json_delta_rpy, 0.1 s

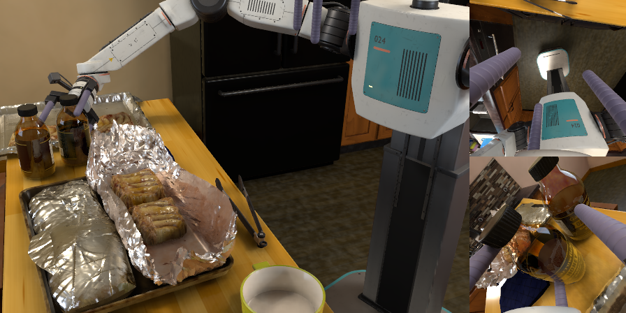R 789 -510 99, 69 67 -29, 72 -68 15, 116. L 435 -5 383, 0 0 -100, 0 -100 0, 116. Camera 1245 662 614, -59 -67 -45, -76 65 1

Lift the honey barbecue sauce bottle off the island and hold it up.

{"right": {"position": {"x": -0.1, "y": -0.1, "z": -4.0}, "rotation": {"roll": 0.1, "pitch": 0.1, "yaw": 0.1}}}
